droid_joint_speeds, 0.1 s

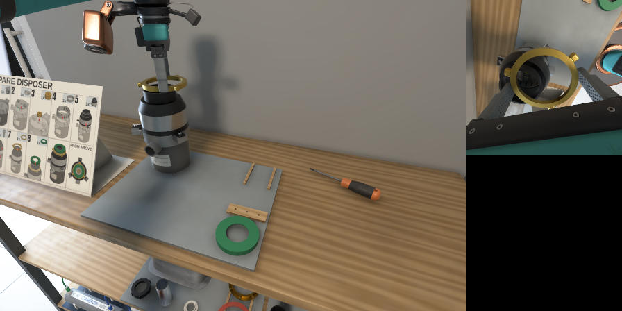R joints 0 2 82 0 97 -118, 665 -2 294, -1 0 -100, -89 -46 1, 107. Base. Camera 146 -328 461, 80 23 -55, 28 -96 0

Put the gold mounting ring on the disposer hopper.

[-0.11, 0.12, -0.11, 0.00, -0.01, 0.11, 0.12, 0.000, 0.000, 0.00]
